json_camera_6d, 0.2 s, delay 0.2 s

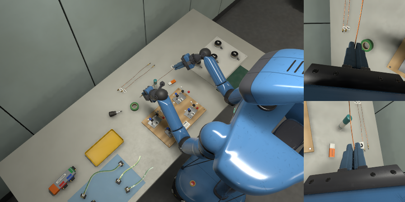R 165 -231 1745, -77 30 56, -54 -78 -32, 7. L -46 -47 1656, -45 -6 89, 54 78 32, 5. Base. Camera 1608, -3 -48 -88
{"right": {"position": [0.165, -0.231, 1.745], "rotation": [-0.339, 0.550, -0.764, -0.538, -0.779, -0.322], "gripper": 0.007}, "left": {"position": [-0.046, -0.047, 1.656], "rotation": [0.713, -0.625, 0.317, 0.540, 0.778, 0.321], "gripper": 0.005}, "base": [0.000, 0.000, 0.000]}

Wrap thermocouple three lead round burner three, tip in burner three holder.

{"right": {"position": [0.163, -0.230, 1.745], "rotation": [-0.339, 0.550, -0.764, -0.539, -0.779, -0.322], "gripper": 0.000}, "left": {"position": [-0.047, -0.047, 1.656], "rotation": [0.714, -0.626, 0.314, 0.541, 0.778, 0.321], "gripper": 0.000}, "base": [-0.005, -0.028, -0.001]}
